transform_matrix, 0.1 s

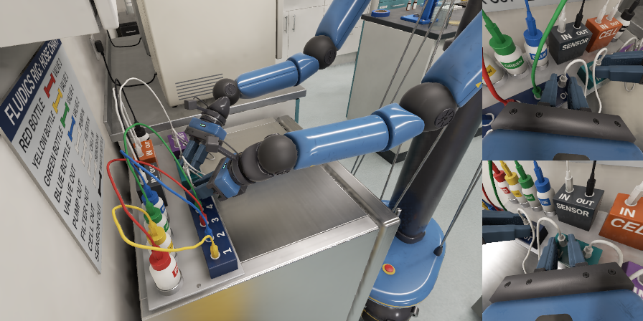R 755 -34 61, 67 48 -57, 58 -81 1, 23. L 755 67 63, 68 -47 -56, -58 -81 -3, 23. Base. Camera 795 562 517, -23 -75 -62, -94 34 -7
right matrix: 0.460 0.585 0.668 0.755 0.338 -0.811 0.477 -0.034 0.821 0.006 -0.571 0.061; gripper: 0.023
left matrix: 0.443 -0.580 0.684 0.755 -0.347 -0.814 -0.466 0.067 0.827 -0.031 -0.562 0.063; gripper: 0.023
base: 0.000 0.000 0.000

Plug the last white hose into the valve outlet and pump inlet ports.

right matrix: 0.461 0.585 0.667 0.752 0.339 -0.811 0.477 -0.036 0.820 0.006 -0.573 0.065
left matrix: 0.443 -0.580 0.683 0.752 -0.347 -0.814 -0.466 0.069 0.826 -0.031 -0.562 0.067
